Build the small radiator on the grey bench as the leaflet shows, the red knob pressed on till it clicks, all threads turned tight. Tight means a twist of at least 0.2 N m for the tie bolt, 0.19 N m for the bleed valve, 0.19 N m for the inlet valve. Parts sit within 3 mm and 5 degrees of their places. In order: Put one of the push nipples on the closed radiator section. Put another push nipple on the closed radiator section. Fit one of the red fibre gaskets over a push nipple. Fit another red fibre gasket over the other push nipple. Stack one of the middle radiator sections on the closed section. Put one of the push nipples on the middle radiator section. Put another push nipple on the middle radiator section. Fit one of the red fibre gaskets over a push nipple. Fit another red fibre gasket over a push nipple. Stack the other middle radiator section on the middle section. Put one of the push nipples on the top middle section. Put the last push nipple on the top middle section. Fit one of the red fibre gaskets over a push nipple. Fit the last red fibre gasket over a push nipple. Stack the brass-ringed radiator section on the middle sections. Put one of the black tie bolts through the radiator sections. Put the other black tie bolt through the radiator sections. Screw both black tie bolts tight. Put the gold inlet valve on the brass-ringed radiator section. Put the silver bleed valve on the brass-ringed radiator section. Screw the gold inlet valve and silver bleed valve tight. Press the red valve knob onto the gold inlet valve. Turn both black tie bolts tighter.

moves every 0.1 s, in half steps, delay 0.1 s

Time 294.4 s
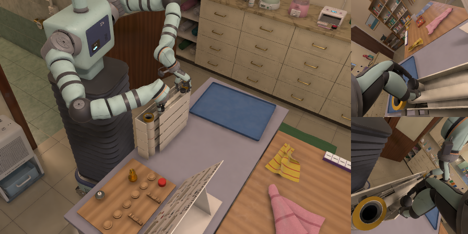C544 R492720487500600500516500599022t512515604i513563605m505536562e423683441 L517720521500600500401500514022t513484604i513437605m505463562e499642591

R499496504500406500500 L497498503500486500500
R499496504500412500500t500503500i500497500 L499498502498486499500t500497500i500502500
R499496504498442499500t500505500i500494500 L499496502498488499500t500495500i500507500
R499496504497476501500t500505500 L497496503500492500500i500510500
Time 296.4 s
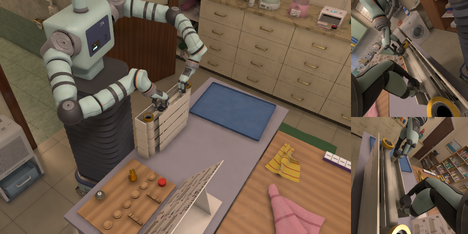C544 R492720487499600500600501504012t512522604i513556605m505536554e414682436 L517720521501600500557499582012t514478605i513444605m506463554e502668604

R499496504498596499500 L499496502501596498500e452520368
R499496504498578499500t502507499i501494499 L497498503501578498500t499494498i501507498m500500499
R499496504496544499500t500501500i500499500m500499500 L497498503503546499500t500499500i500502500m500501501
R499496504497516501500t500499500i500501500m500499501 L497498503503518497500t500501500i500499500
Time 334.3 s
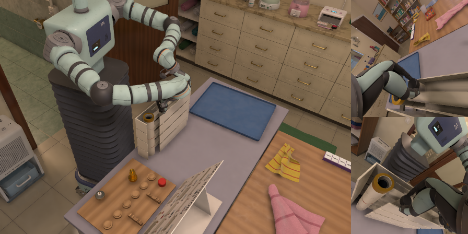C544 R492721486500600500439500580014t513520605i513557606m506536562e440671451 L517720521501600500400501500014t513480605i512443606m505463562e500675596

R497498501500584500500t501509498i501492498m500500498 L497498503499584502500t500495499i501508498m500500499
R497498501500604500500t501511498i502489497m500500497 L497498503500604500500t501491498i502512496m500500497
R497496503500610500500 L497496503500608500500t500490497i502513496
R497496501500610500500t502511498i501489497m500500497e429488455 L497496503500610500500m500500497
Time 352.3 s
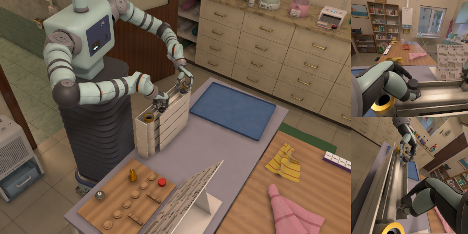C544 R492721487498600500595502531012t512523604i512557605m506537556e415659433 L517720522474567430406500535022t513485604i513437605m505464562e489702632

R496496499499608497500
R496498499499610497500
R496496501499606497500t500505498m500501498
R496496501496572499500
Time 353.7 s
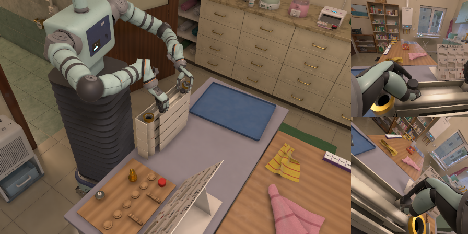C544 R493720486500600500575500434013t513522604i513556605m506538552e431660443 L517720522474567430406500535022t513485604i513437605m505464562e489702632

R493496502500502500500i499501500
R495496502499490502500t500498500i500501500
R496498501499456502500t500497500i500501500
R496498499500422500500t500496500i500502499
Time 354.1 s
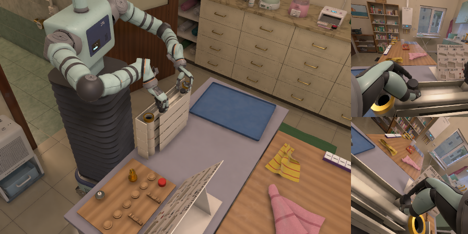C544 R492720486500600500576500435015t513521604i512560606m506538552e431660442 L517720522474567430406500535022t513485604i513437605m505464562e489702632

R496498499501406498500t500496500i500503499
R496498499501404498500
R497498501500404500500
R499496502502406501500
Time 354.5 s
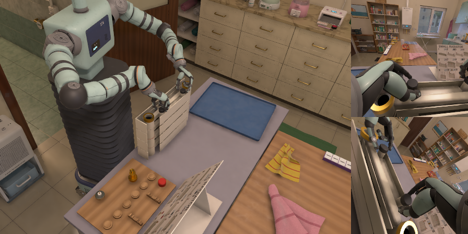C544 R492721486499600499600501495021t513517604i512563605m506538552e418662435 L517720522474567430406500535022t513485604i513437605m505464562e489702632

R500496500502406501500i500499500
R500496500502406501500m500500501
R502496501503406499500m500499504
R499496502503404499500m500498506
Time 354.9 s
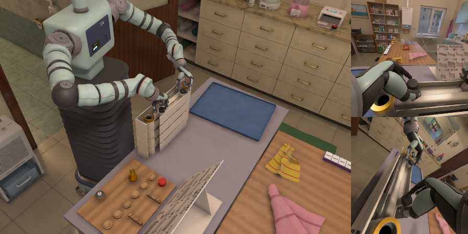C544 R492721486499600499578502563021t513516604i512563605m506538552e414660433 L517720522474567430406500535022t513485604i513437605m505464562e489702632

R499496504500404500500m500498506
R499496504500404500500i500501501m500500505
R499496504502404501500m500500504
R497496503500406500500t499499500
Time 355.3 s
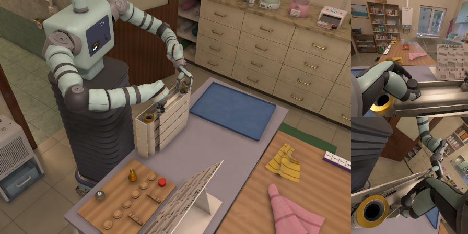C544 R492720486500600500516501599020t513516604i512563605m506536559e424667438 L517720522474567430406500535022t513485604i513437605m505464562e489702632

R497498503498406499500m500500502
R497496503498410499500t499502501i500496500
R497496503497442501500t500508501i500494500
R497498501497476501500t500510500i500493499
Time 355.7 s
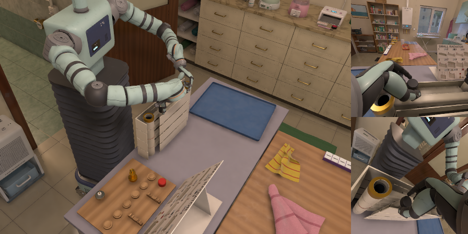C544 R492720486500600501447499585021t513516604i512563606m506536562e437669448 L517720522474567430406500535022t513485604i513437605m505464562e489702632

R498498499498496499500t500506500i500493500
R496498501498514499500t500503499i500497499
R495498502497552501500t500507498i501494499m500500499e470496472
R496498501500588500500t501511497i501491497m500500497
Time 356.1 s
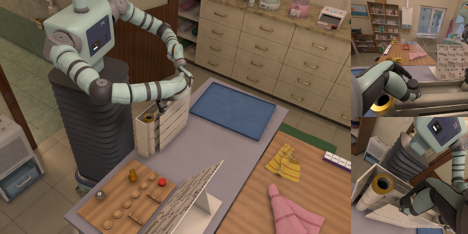C544 R492720486500600500442500582014t512520605i512557606m506536562e439669450 L517720522474567430406500535022t513485604i513437605m505464562e489702632

R496496501500606500500t502513497i502491498
R496496501500610500500t503513497i501490498m500500497
R496496499501610498500m500500497e429476455
R498496499499608497500i501489497
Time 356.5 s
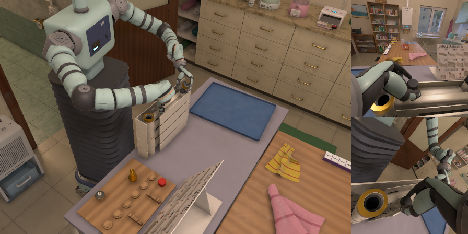C544 R492721486499600499513501599012t511522604i513556605m506536559e424667438 L517720522474567430406500535022t513485604i513437605m505464562e489702632

R497498501499602497500t504510498m500500497
R496498501501598498500
R496498501503596499500
R496498501501594498500t502509498m500500498
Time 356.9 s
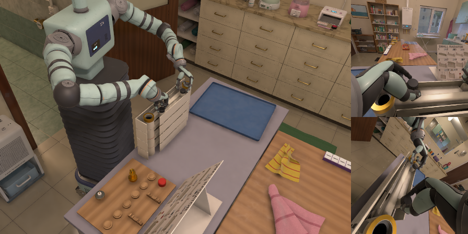C544 R492721486499600499580502560011t512524604i512558606m506536556e415658433 L517720522474567430406500535022t513485604i513437605m505464562e489702632

R496496501501596498500
R496496501501604498500
R496496501499610497500t501508498m500501499
R496496501498610499500
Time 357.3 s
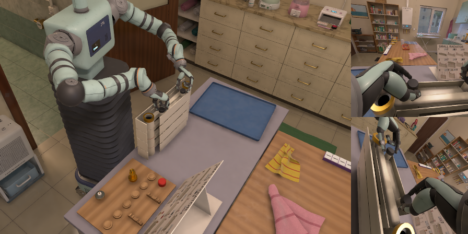C544 R492721486499600501599501490011t513524604i512558606m506536554e419659435 L517720522474567430406500535022t513485604i513437605m505464562e489702632

R496496501498588499500
R496496501496544499500
hold
hold
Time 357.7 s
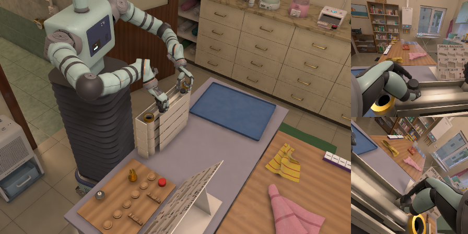C544 R492721486499600500576500435011t514524604i512558606m506537553e431658442 L517721522474567430406500535022t513485604i513437605m505464562e489702632

hold
R496496499500504500500t499504499i501493499
R498496499500508500500t499500500i500499500
R498496499500502500500t500499500i500501500
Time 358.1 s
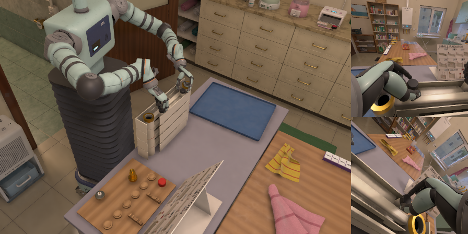C544 R492721486499600500575500434012t514523605i512558606m506537553e432658443 L517720522474567430406500535022t513485604i513437605m505464562e489702632

R496496499500488500500t500499500i500502500
R496496499500452500500t500499500i500502500
R496498499500416500500t500498500i500503500
R496498499503402499500t499494500i500505500m500499503e431502460
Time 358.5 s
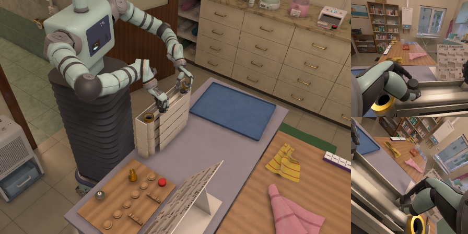C544 R492720486499600500584501446015t514522605i512560606m506537553e428659441 L517720522474567430406500535022t513485604i513437605m505464562e489702632

R498498499503398499500i500503500m500500505
R498496499500398500500
R497496501500400500500t499498500i500499500m499500505
R501496503503404499500m499500504
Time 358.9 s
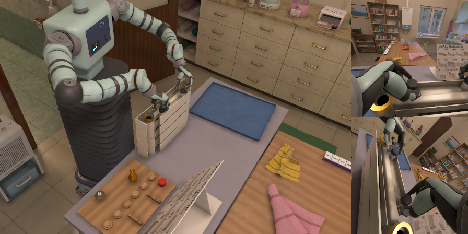C544 R492721486498600499598502519021t513517605i512564606m506537557e416658434 L517720522474567430406500535022t513485604i513437605m505464562e489702632

R502496501503408499500m500500504
R502496501502404501500m500500502
R499496502502400501500
R497496503503398499500
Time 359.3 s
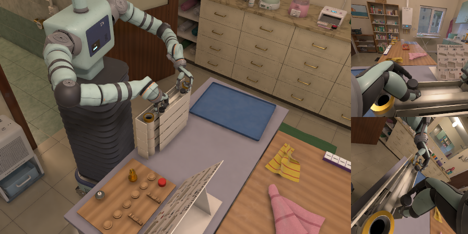C544 R492721485499600499560502580022t513516605i512563606m505537562e417660434 L517720522474567430406500535022t513485604i513437605m505464562e489702632

R497496503503396499500
R498496506500398500500
R498496506500400500500t500502500i500497500
R499496504497426501500t500506500i500493500
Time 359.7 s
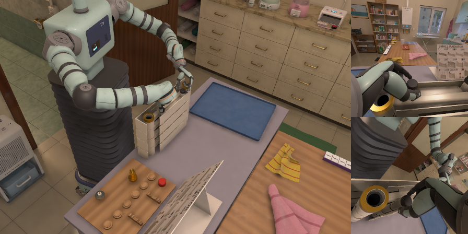C544 R492720486500600500486500599022t513516605i512563606m505537562e430667442 L517720522474567430406500535022t513485604i513437605m505464562e489702632

R499496502497464501500i500493500
R496496501498490499500t500505500i500492500
R494498500498506499500t500505500
R496498499498538499500t500504499i501495499
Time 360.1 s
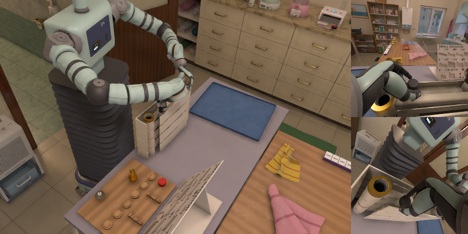C544 R492720486500600500452500588014t513520605i512557606m505537562e437668447 L517720522474567430406500535022t513485604i513437605m505464562e489702632

R498498499498576499500t501508498i502491497m500500499e450496461
R496498499500596500500t502512497i502487496m500500497
R496498499500602500500t502511497
R498498499501604498500m500500497e438472460
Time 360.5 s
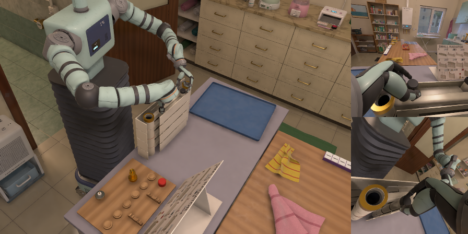C544 R492720486500600499499501600012t512522605i513556606m505537561e427667440 L517720522474567430406500535022t513485604i513437605m505464562e488701632

R498498499501604498500m500500497
R496498499500602500500
R496496499501596498500
R496498499501592498500t502509498m500500497
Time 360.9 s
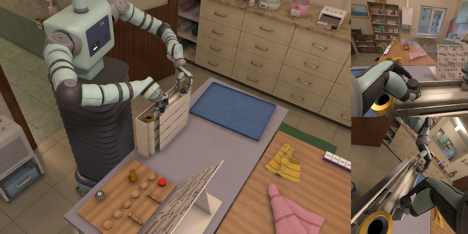C544 R492721486499600499570502571012t512523604i513557606m505537557e416658434 L517720522474567430406500535022t513485604i513437605m505464562e489702632

R494498500501594498500
R496496499499596497500
R498496495499600497500t503508498m500500498
R498498493499604497500
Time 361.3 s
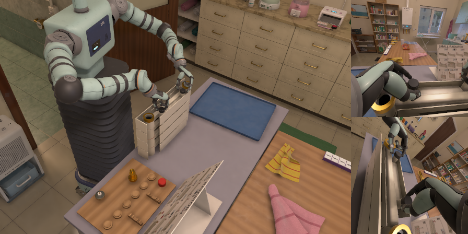C544 R492721487499600500600501508011t513524604i513557606m505537555e418656435 L517720522474567430406500535022t513485604i513437605m505464562e489702632

R496498494499604497500
R495496496499588497500
R496496501498548499500
R496496501
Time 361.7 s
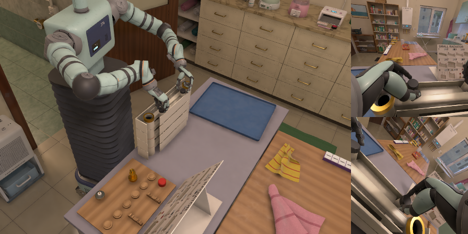C544 R492721486500600501579500439012t512522604i513556606m505537553e430656442 L517721522474567430406500535022t513485604i513437605m505464562e489702632

hold
hold
R497496503500504500500t502506499i501492498m500501500
R497496503500508500500t500501500i500499500m500501500
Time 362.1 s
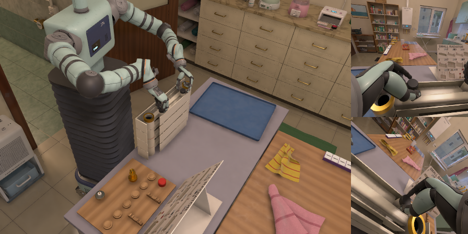C544 R492721486500600500575500434012t512522604i513556606m505537553e432656443 L517720522474567430406500535022t513485604i513437605m505464562e489702632

R497496503500502500500t500499500i500501500m500499500
R497496503500488500500t500498500i500501500m500499500
R497498503500450500500t500498500i500502500
R497498501500412500500t500497500i500502500e433516455
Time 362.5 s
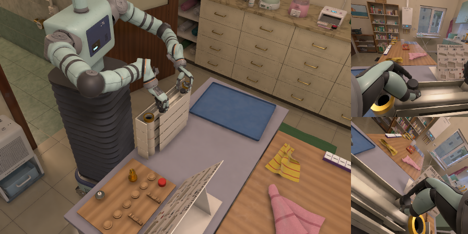C544 R492720486499600500576500435014t512521604i513559606m505537553e432656443 L517720522474567430406500535022t513485604i513437605m505464562e489702632

R496498499502394501500t500495500i500506499m500500503
R496498499502392501500i500504499m500500505
R496500499503398499500t501497500m500499506
R500496500503404499500m500500505
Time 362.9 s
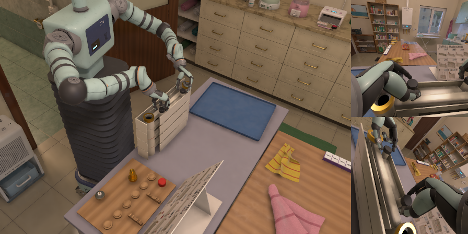C544 R492721486498600499600502504020t512517604i513563606m505536555e418657435 L517720522474567430406500535022t513485604i513437605m505464562e488701632

R502496501501410498500i500499500m500500504
R504494501501412498500m500501503e508526503
R502494501502408501500
R497496501502400501500
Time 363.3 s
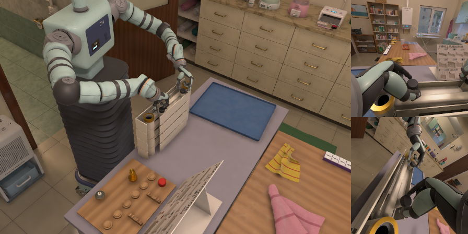C544 R492721486499600499574502568021t513516604i513563605m505536561e416658434 L517720522474567430406500535022t513485604i513437605m505464562e488701632

R497496503503394499500m500500501
R497498503503392499500
R499496504500392500500
R498496506497392501500
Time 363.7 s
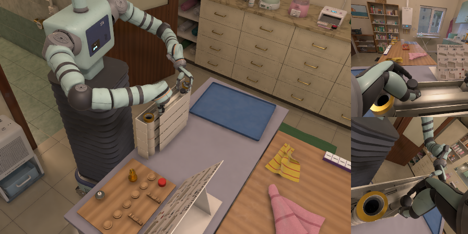C544 R492721486500600500503500600021t513516604i513563605m505537562e426667440 L517720521474567430406500535022t513485604i513437605m505464562e489701632

R499496504497404501500t500503500i500496500
R497496501498442499500t500509500i500491500
R497496501498478499500t500503500i500497500
R496498501497498501500t500499500
